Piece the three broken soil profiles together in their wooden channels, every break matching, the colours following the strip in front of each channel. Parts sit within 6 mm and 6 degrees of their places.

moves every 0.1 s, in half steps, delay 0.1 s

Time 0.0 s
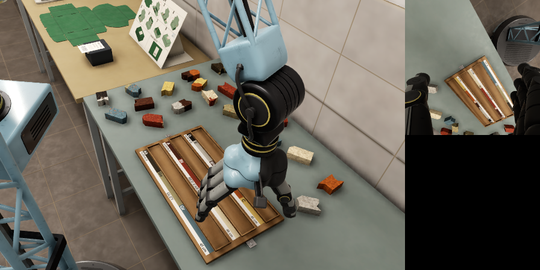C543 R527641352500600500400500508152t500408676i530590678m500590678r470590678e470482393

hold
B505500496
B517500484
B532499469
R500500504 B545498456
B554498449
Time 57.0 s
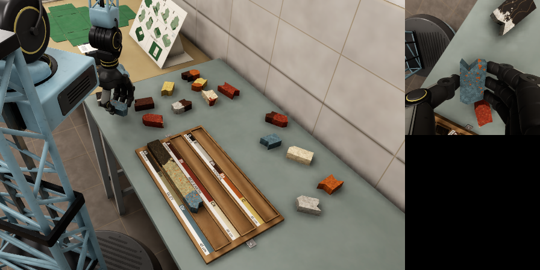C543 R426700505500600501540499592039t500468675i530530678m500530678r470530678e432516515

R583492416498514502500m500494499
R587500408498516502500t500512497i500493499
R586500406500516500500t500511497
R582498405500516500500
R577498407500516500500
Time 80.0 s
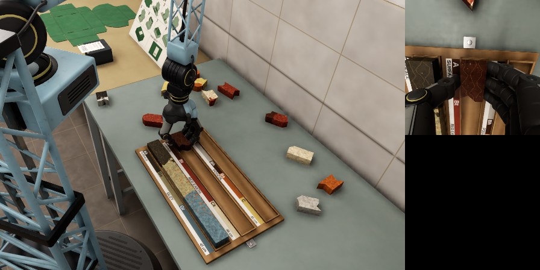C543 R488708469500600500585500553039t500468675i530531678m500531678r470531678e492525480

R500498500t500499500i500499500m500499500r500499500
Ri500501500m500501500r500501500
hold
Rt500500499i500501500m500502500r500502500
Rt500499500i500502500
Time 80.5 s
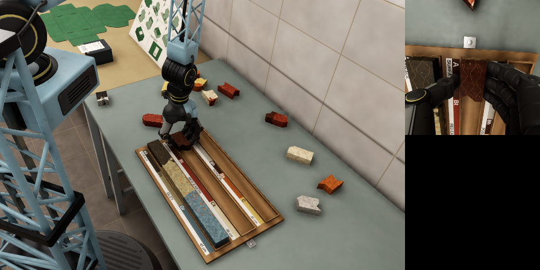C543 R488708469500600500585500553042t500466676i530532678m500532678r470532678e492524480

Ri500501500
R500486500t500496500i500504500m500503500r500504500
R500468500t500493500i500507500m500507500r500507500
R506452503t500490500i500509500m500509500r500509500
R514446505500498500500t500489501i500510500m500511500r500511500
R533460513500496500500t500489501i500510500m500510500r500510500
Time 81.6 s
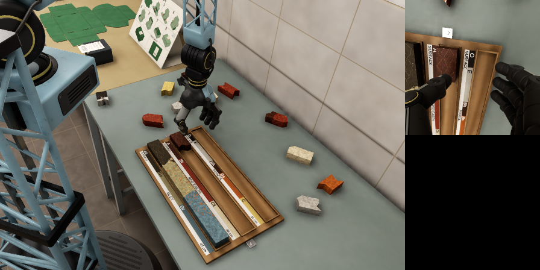C543 R505696475501600500579500561076t500449676i530549679m500548678r470548678e494513468

R610500543502484498500
R610500543502484498500
R612500543502484498500
R613500541502482498500e542544456
R611500541502482498500e540548460
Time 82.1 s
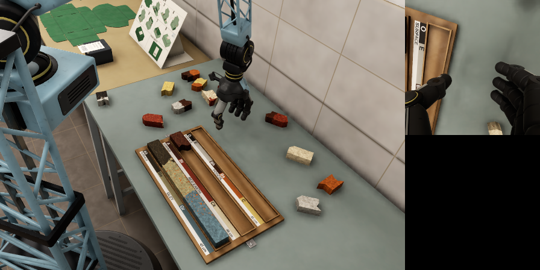C543 R535696487501600500569499573076t500449676i530549679m500549678r470549678e505521455

R611500541502484498500e537554469
R610502543500484498500e534562477
R610504543500482498500e532568485
R603506538502484498500e527568491
R591508535502486496500e522566498
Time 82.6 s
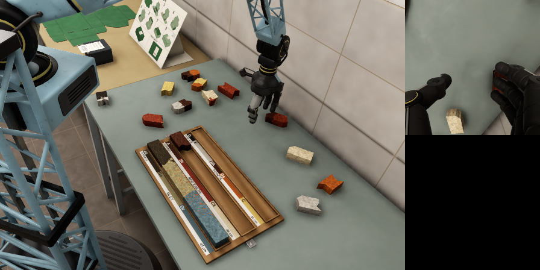C543 R565696498501600500556499583076t500449676i530549679m500549678r470549678e515537447

R568508527502490496500
R546508519502494498500
R525504510502496498500
hold
R500500500500500498500
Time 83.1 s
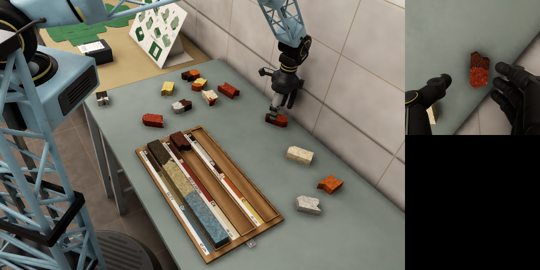C543 R582698504501600501548498588076t500449676i530549679m500549678r470549678e519550447

hold
hold
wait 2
R498500502
hold
hold
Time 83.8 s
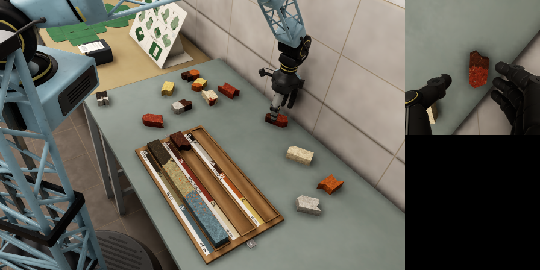C543 R582698505502600502548498588076t500449676i530549679m500549678r470549678e519550447

hold
R500508500
R502518502
R502526502
R502530500
R500534500
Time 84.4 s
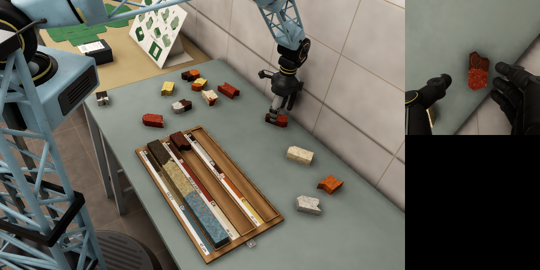C543 R582702505502600501548498588076t500449676i530549679m500549678r470549678e520553448

R500536500
R500530502
R500524500t500502500i500498500m500498500r500498500
R500514500t500505500i500495500m500495500r500495500
R500506500t500509500i500492500m500492500r500491500
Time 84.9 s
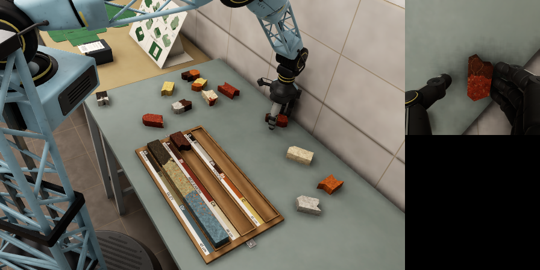C543 R583709505502600502548498588076t500449676i530549679m500549678r470549678e520560449

Rt500511500i500490500m500490500r500490500
R498502500t500512500i500489500m500488500r500489500
Rt500512500i500488500m500488500r500488500
Rt500501499i500499499m500499499r500500499
Rt500505498i500499499m500499499r500499499
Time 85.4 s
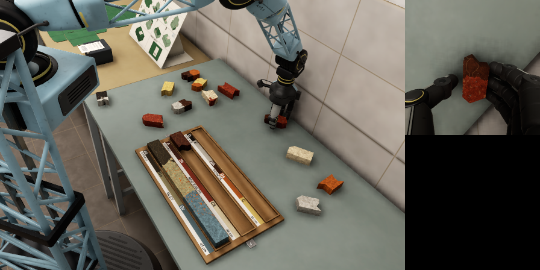C543 R583711505502600502548498588048t500463676i530535679m500534679r470534678e520561449

R500498500t500518495i500490498m500490498r500490498
Rt500525493i500485497m500485497r500485497
hold
hold
R498478500t500517495i500490498m500489498r500490498
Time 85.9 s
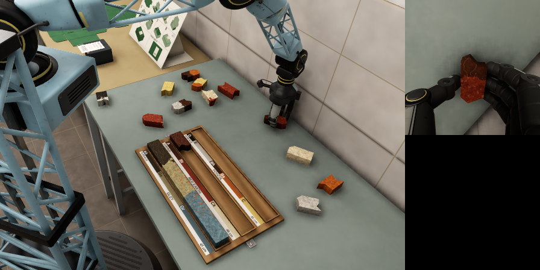C543 R583711505502600502548498588038t500469675i530531678m500531678r470531677e520561449

R496458498t500516495m500490498
R492444495t500516496r500491498
R483444490500502500500t500515496i500491498m500491498
R468450479500506500500t500514496r500492498
R447462465500510502500i500492498m500492498
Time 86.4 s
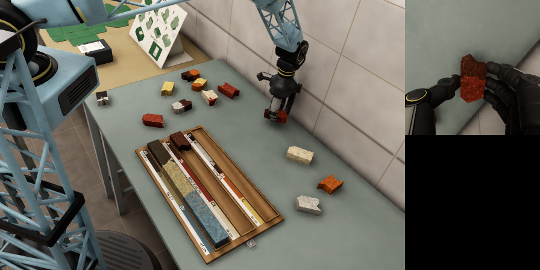C543 R581701504503600502549497587039t500469675i530531678m500531678r470531678e519551448

R422480450500514502500t500513496e484428482
R407492441500516500500i500493498r500493498e479428490
R400498436500516500500m500493498e476434496
R400498438500518502500e474440501
R400498436498518502500e473446507
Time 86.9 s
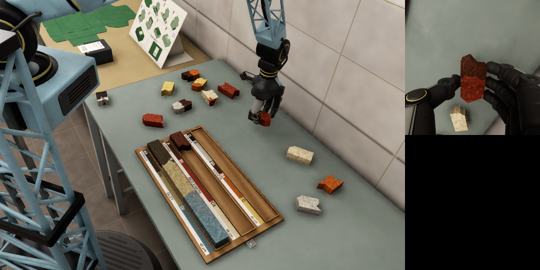C543 R560696491503600502559496580039t500469675i530531678m500531678r470531678e514531445

R400498436498518502500e473452513
R400498436500516502500e470456517
R400500436500516502500e472462521
R400500436498518502500
R400498436498518502500
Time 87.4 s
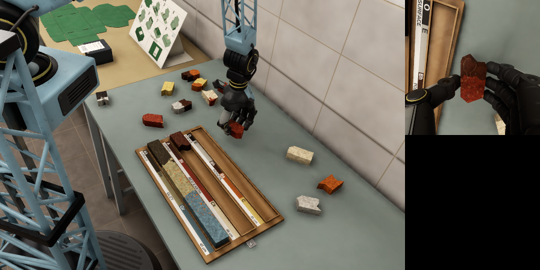C543 R533696473503600502572496570039t500469675i530531678m500531678r470531678e506518449

R400498436500518502500
R402500436500516502500
R411502441498516502500
R424504452498514500500
R443506466498510500500
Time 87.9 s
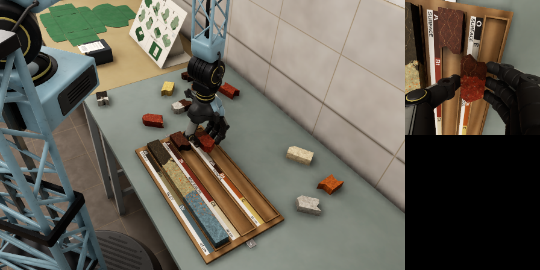C543 R508697456503600502582496557039t500469675i530531678m500531678r470531678e499513457

R462506476500506502500
R481504488
hold
R498500500
R500498500498500500500
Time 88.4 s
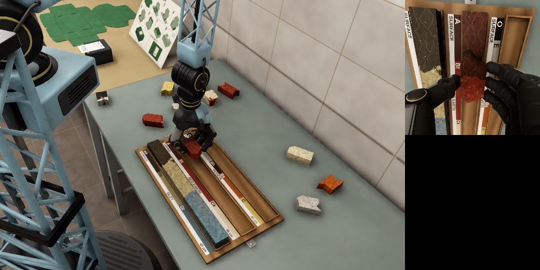C543 R499698451503600502585497553039t500469675i530531678m500531678r470531678e499514460

hold
hold
R498518502
R498536504
R498540504
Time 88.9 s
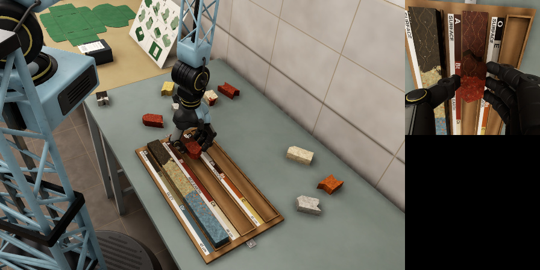C543 R499699451503600501585497553039t500469675i530531678m500531678r470531678e499516461

R500532504
R498524504
R496518504
R498510504
R498506502
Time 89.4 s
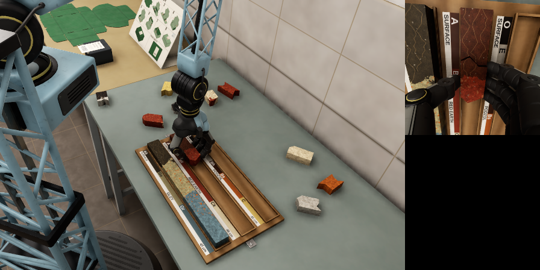C543 R498708452503600501585497553039t500469675i530531678m500531678r470531678e502525466

hold
R500500502
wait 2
Rt500507498i500496499m500496499r500496499
R500498502t500501500i500499500m500499500r500499500
Rt500499500i500501500m500501500r500501500
hold
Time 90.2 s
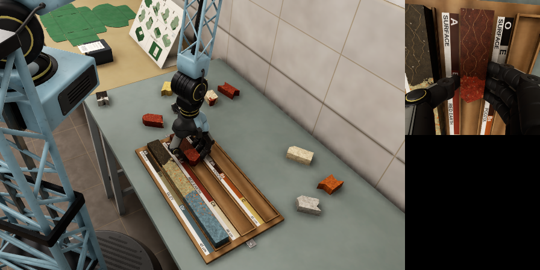C543 R498708453503600501585497553041t500467675i530532678m500531678r470531678e502525467

Rt500500499i500501500m500501500r500501500
Rt500499500i500501500m500501500r500502500
R500498500t500495500i500505500m500505500r500505500
R500484500t500490500i500508500m500508500r500508500
R500466500t500490501i500508500m500508500r500507500
R502452504500496500500t500493501r500505500
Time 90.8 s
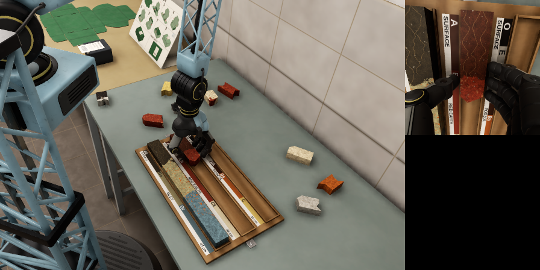C543 R498707453503600501585497553051t500462675i530537678m500537678r470537678e501524466

R505446511500488502500
R513460533500468502500t500499500
R523478556500446500500
R532492582500424500500
R539498598500408502500
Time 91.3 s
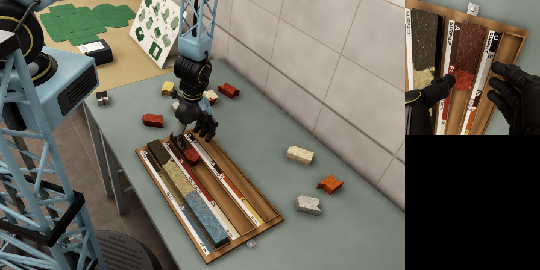C543 R501696459503600502571497571062t500456676i530541678m500541678r470541678e495513464

R542500607500400502500
R544500607500400500500
R542500607502402500500
R540500604502404500500
R541498596502408500500
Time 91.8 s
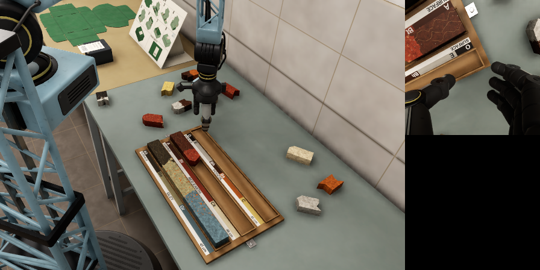C543 R511696487500600501488499599062t500456676i530542678m500541678r470541678e500516460

R537500592502412498500e549554455
R535500590502416498500e544562466
R534500588502418500500e536564479
R534500588502420500500e529562491
R532500586502420498500e524562500
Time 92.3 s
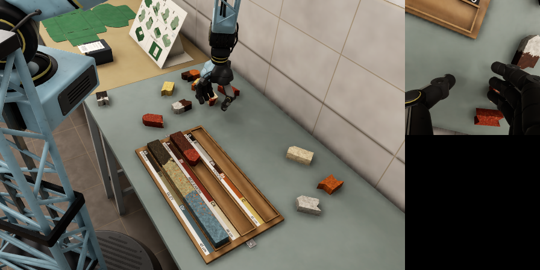C543 R521696512499600500419499559062t500456676i530542678m500541678r470541678e512531449

R532500584502422498500
R532502580502422498500
R532502580502424498500
R530504579502424498500
R528504579502426498500e503564528
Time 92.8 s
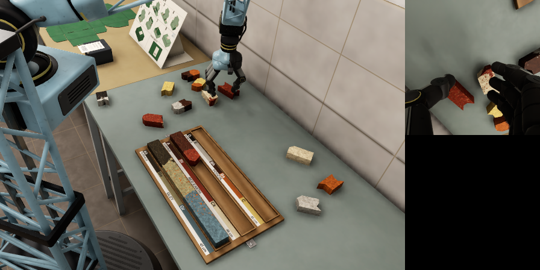C543 R530696534499600500401499490062t500456676i530542678m500541678r470541678e517548451

R529506577502426498500e501568532
R528508567502436498500e495554532
R519508550502452496500e495542528
R511506531502470496500e496526520
hold
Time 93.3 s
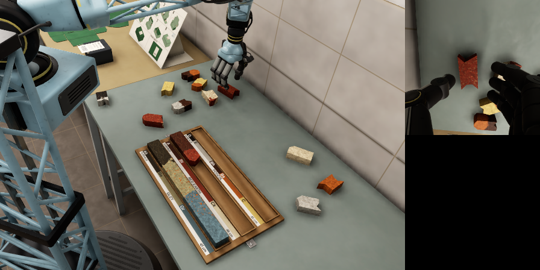C543 R537698553499600500424499435062t500456676i530542678m500541678r470541678e517564459

hold
R498498500500500500500
hold
hold
R498524498t500503500i500497500m500497500r500497500
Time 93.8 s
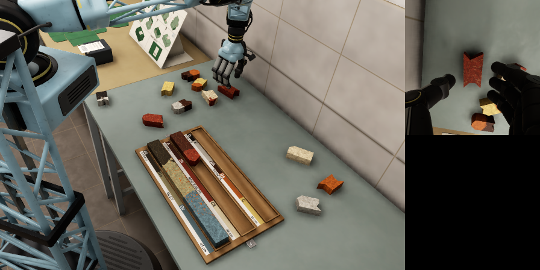C543 R538698554500600500428500431062t500456676i530542678m500541678r470541678e517565460

R496548498500498500500t500507500i500493500m500493500r500494500
R496558500t500510500i500490500m500490500r500491500
R500550502t500511500i500490500m500490500r500490500
R500534498t500506499i500497500m500497500r500497500
R500520498t500501500m500499500
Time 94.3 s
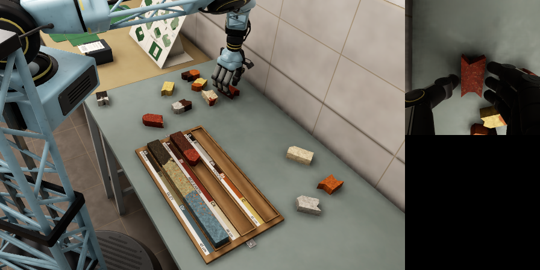C543 R537708554499600500429499430044t500465676i530532678m500532678r470533678e516572463

Ri500497500r500498500
Rt500505499m500497499
Rt500513496i500493498m500493498r500493498
Rt500520494i500491498m500489498r500490498
R500496500t500517495m500491498r500492498
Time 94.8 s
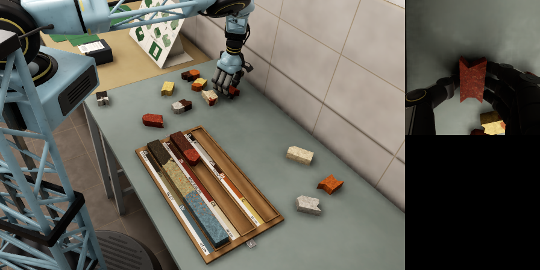C543 R537711554500600500429500430041t500466676i530530678m500531678r470531678e516574464

R500478500r500492498e503486490
R500460498t500515496i500492498e506474484
R499446492500506500500t500514496m500492498r500493498
R494444481500516500500t500513496i500493498m500493498
R488450457500536500500t500512497
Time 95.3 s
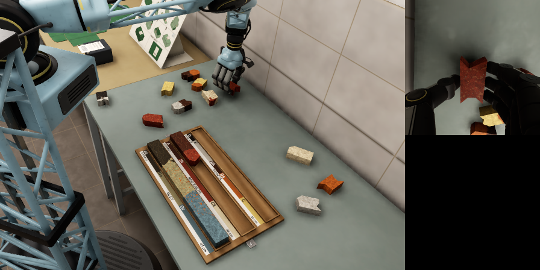C543 R537704553500600500428500431039t500468675i530530678m500530678r470531678e517569461

R483458432500556500500
R480474414500568502500r500494499e507430450
R477490409500574502500e505440452
R477500407498576502500
R477498405498578502500
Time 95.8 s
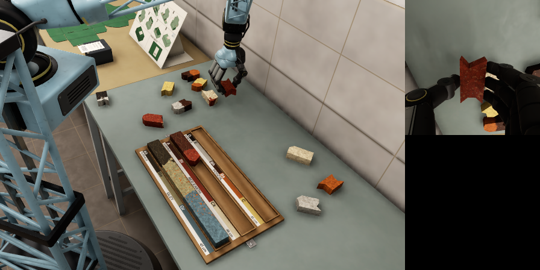C543 R533696535501600501403501475039t500468675i530530678m500530678r470531678e518550450

R475498403498578502500
R475498403500580502500
R476500401500582502500e486444479
R476500399498582502500
R476500397498582502500
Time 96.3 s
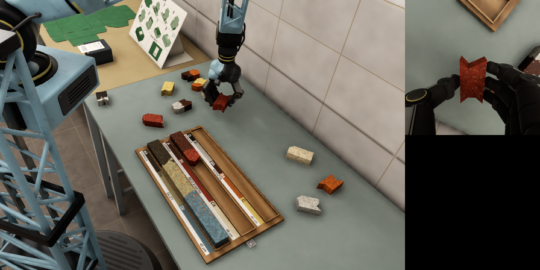C543 R527696510501600501412500547039t500468675i530530678m500530678r470531678e514532444

R474498397498584502500
R473498391498590502500
R471498385498594502500
R470500378500598502500
R470500376498600502500
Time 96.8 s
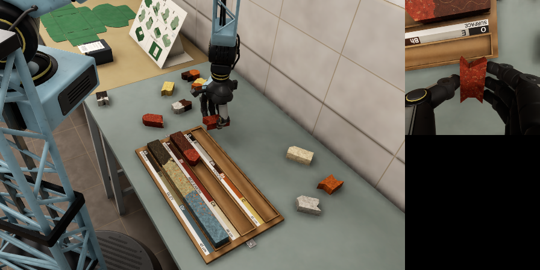C543 R520696481500600501474499597039t500468675i530530678m500530678r470531678e506518447

R470500374498602502500
R470500374498602500500
R471500383496594500500
R476502397496582502500
R482506422498562502500
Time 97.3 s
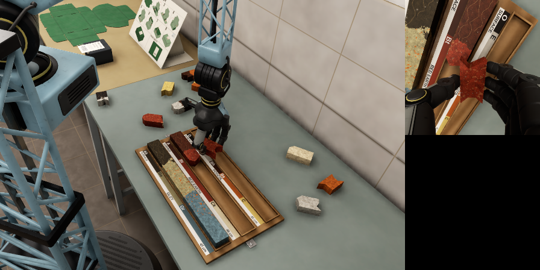C543 R512696448501600501562499578039t500468675i530530678m500530678r470531678e503512447

R487508445500542500500t500511497i500494498m500494499
R491504473498524500500
R495500491
Rt500512497
hold
